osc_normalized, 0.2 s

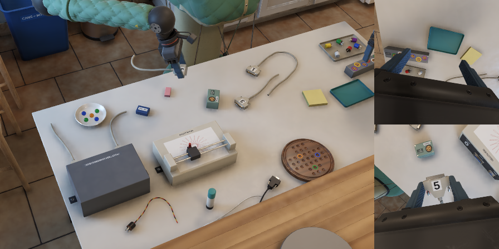R 543 -466 182, 19 28 -94, 83 -56 0, 54. L 781 216 201, 0 0 -100, 0 -100 0, 110. Camera 1605 -1052 1283, -57 33 -75, 46 89 5

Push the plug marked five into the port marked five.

[0.059, -0.288, 0.002, 0.001, 0.006, -0.158, 0.20, 0.000, 0.001, 0.000, 0.000, 0.000, 0.000, -1.00]
